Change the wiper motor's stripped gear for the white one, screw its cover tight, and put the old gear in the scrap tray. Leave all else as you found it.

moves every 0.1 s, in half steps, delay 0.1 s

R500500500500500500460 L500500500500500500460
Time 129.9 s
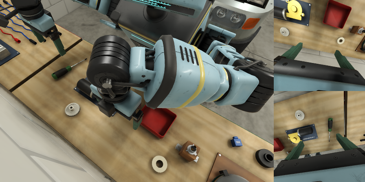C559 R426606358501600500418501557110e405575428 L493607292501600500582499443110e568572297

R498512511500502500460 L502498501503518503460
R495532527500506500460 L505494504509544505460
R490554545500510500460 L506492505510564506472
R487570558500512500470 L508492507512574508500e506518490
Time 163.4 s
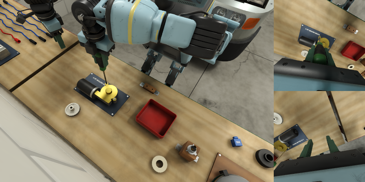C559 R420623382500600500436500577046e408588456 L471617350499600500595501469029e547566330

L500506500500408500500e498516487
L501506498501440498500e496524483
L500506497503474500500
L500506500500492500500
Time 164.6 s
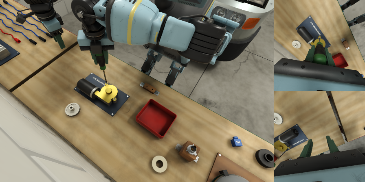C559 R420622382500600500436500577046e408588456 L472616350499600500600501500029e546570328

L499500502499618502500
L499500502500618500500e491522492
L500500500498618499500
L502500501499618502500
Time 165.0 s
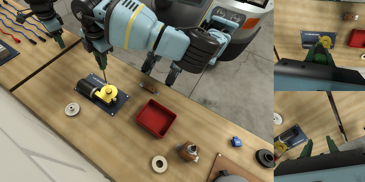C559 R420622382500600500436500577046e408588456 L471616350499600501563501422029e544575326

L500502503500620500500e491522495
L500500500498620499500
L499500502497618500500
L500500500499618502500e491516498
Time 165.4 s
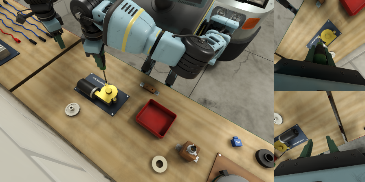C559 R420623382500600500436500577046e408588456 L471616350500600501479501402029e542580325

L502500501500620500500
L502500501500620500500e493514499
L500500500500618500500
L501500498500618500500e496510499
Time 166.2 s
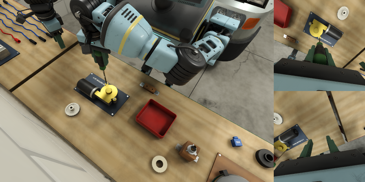C559 R420622382500600500436500577046e408588456 L471616351500600500409501542029e539587324

L500498500499602502500e507482501
L500500500499580502500e510478501
L500506500500546500500
L500514500500508500500
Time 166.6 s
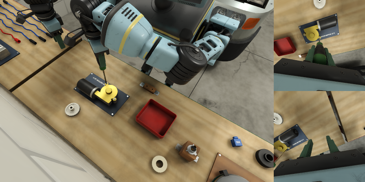C559 R420623382500600500436500577046e408588456 L472616351500600499462501593029e540585324

L500510500500452500500
L500506500501406498500e507486501
L500506500501384498500
L500506500501380498500
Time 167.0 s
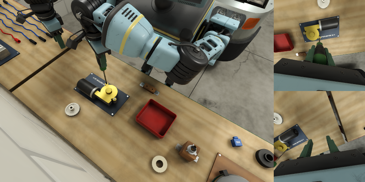C559 R420622382500600500436500577046e408588456 L472617351500600499438501578029e541584324

L500506500501378498500e506486502
L500506500501378498500
L499506502501378498500e507482504
L499506502501380498500
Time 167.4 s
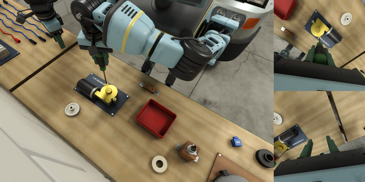C559 R420623382500600500436500577046e408588456 L472617351500600500400500501029e542581324

L497506500501380498500e509482505
L498506499501378498500
L500506500501378498500e509480505
L500506500500380500500
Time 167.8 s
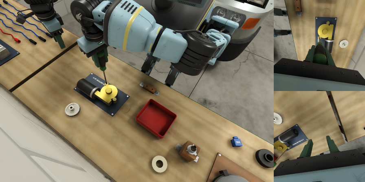C559 R420623382500600500436500577046e408588456 L471617351500600501437501423029e543576326

L500506500500378500500e509476508
L498506499501378498500
L498506499501380498500e509474514
L500506500501380498500
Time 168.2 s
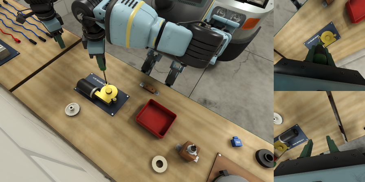C559 R420622382500600500436500577046e408588456 L471617350500600500521500402029e545571327

L500506500500378500500e508474515
L500506500500378500500e508470518
L500506500501378498500
L500506500501382498500
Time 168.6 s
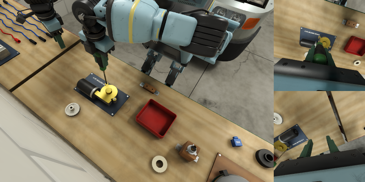C559 R420622382500600500436500577046e408588456 L472617350499600500589501455029e547565331

L500506500500396500500e502496504
L500506500500418500500e498518487
L500506500500452500500
hold
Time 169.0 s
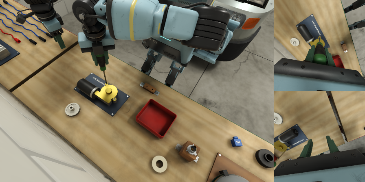C559 R420623382500600500436500577046e408588456 L472617350499600499596501528029e547564332

L500506500500494500500
hold
hold
L498498499e498510493
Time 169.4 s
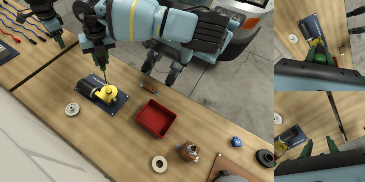C559 R420622382500600500436500577046e408588456 L472617350499600499593501535029e547564332

L498492499501508498500e494518489
L498490499500550500500e493526483
L500496500500594500500e495530482
L500500500500614500500
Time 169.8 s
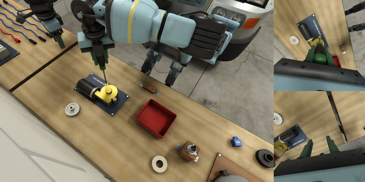C559 R420623382500600500436500577046e408588456 L471616350499600499598501520029e546568329

L500500500500616500500
L500500500499612502500e494522489
L499500502499606502500e497508497
L499500502500608500500
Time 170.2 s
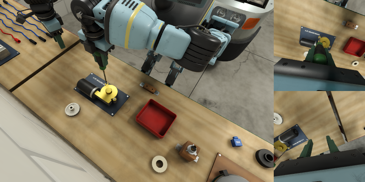C559 R420623382500600500436500577046e408588456 L471616350499600500573501432029e544574326

L499500502498614499500e493516496
L500500500498618499500
L502500501499620502500e495518493
L502500501500618500500
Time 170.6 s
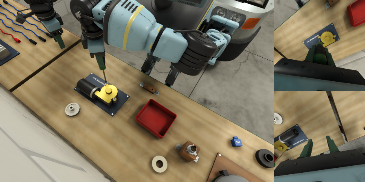C559 R420622382500600500436500577046e408587456 L471615350500600500508500400029e543577325

L500500500500618500500
L500500500499620502500e493518496
L500500500499620502500
L502500501500618500500e493514499
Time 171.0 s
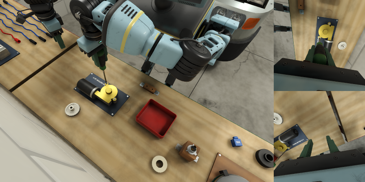C559 R420623382500600500436500577046e408588456 L471616351500600500420500440029e541583324

L502500501500618500500
L500500500499618502500e497512497
L500500500499620502500
L501500498497620500500
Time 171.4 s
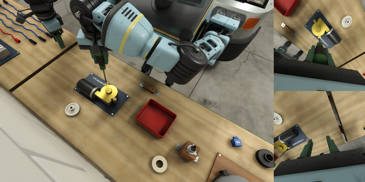C559 R420622382500600500436500577046e408588456 L471616351500600500403500525029e540586324

L500500500500618500500e494512500
L500500500500606500500
L500500500500588500500
L500506500500558500500
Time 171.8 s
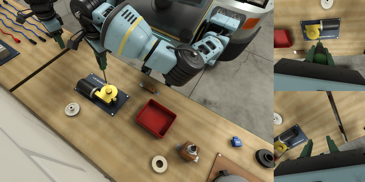C559 R420623382500600500436500577046e408588456 L472616351500600500446500584029e539588324

L500512500
L500510500500470500500
L500508500500416500500
L500508500500386500500
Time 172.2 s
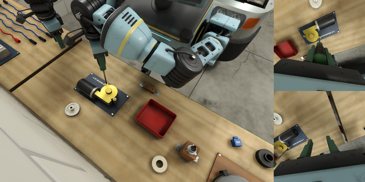C559 R420622382500600500436500577046e408588456 L472617351500600499460501592029e538590323

L498506499501380498500
L498506499501378498500e506490500
L500506500501378498500
L500506500500378500500
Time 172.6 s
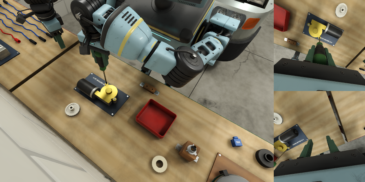C559 R420623382500600500436500577046e408588456 L472617351500600500404500530029e539588323

L499506502501380498500e504486501
L498506499501378498500
L498506499501378498500
L498506499501378498500e506484502
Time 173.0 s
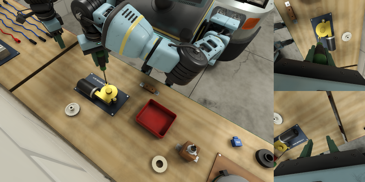C559 R420622382500600500436500577046e408588456 L472617351500600500417500444029e540585323

L498506499501378498500
L498506499501378498500
L498506499501378498500e509482502
L501504498501378498500
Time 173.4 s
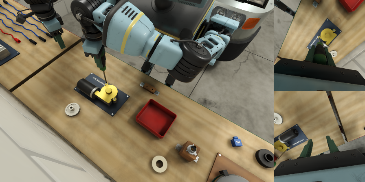C559 R420623382500600500436500577046e408588456 L471617351500600500492500400029e541582324

L501504498500380500500e510478504
L501504498500380500500
L500504500501378498500e506478508
L500504500501378498500
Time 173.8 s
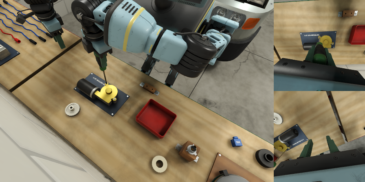C559 R420623382500600500436500577046e408588456 L471617350499600500572500431029e543577325

L500504500501378498500e511476509
L501504498502378501500
L501504498500380500500
L500504500500416500500e505480510
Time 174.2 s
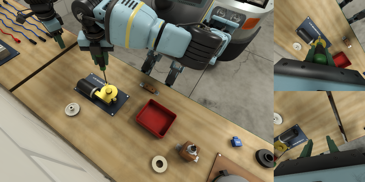C559 R420623382500600500436500577046e408588456 L472617350499600500597501524029e546571327

L500504500500462500500
hold
hold
L500484497501510498500
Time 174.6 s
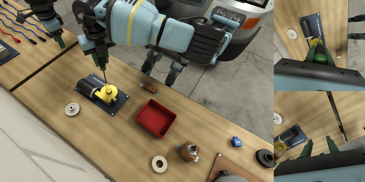C559 R420622382500600500436500577046e408588456 L472617350499600499587501549029e546569328

L502466494500528500500
L505470491500562500500
L509488487498594499500e503516487
L507500483498608499500e506520484
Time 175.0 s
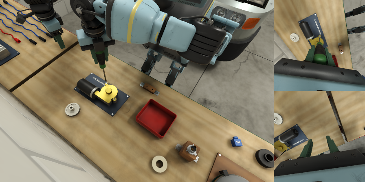C559 R420623382500600500436500577046e408588456 L472612349499600500596501527029e546570328

L507500483500614500500e505522483
L509500484500616500500e503524481
L509500484497616500500e505522483
L509500484498614499500e502522486
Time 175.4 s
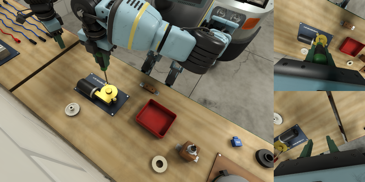C559 R420622382500600500436500577046e408588456 L474612346500600500584500446029e547574324

L509500484498614499500e502524486
L509500484500616500500e505522486
L512500484500616500500e506516487
L509500484498616499500e505520488
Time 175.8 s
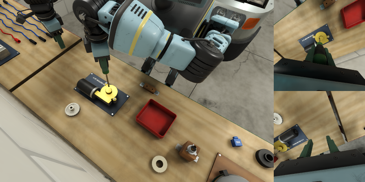C559 R420623382500600500436500577046e408588456 L476612342500600500514500401029e547579321

L509500484498616499500e501520490
L509500484500616500500e504516490
L509500484500614500500e506516490
L509500484499614502500e504518490
